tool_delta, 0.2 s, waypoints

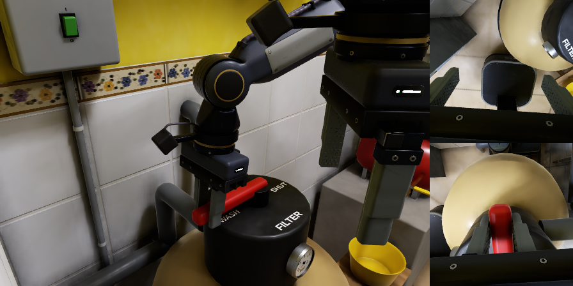R -12 323 408, -9 99 -8, -66 0 75, 26. L 125 157 241, 0 100 0, 7 0 100, 110. Camera 1203, 0 42 91, 100 0 0

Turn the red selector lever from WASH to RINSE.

R500500500500500500474 L500500500500500500500
